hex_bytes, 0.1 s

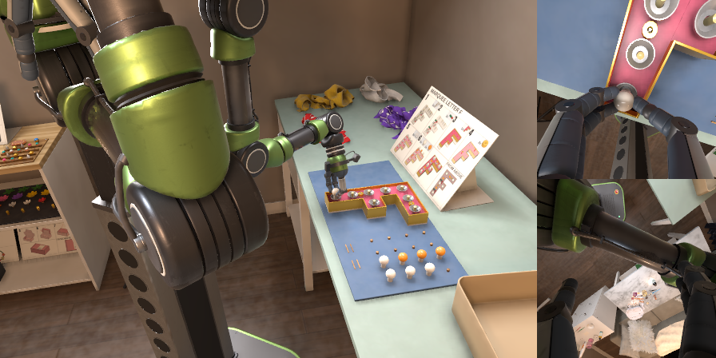R -219 136 430, 0 100 0, 89 0 -45, 126, tips 0 -75 146, 12 74 147, -12 74 147. L 150 857 1164, -2 100 8, 33 8 -94, 14, tips 0 15 143, 12 -17 146, -12 -16 146. Base. Camera 1736, -5 56 83, 100 9 0

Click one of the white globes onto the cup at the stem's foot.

800800800800800800000800800800800800800800800800800800805800800800FFF80081F8198007DC81A8007E9813800800800
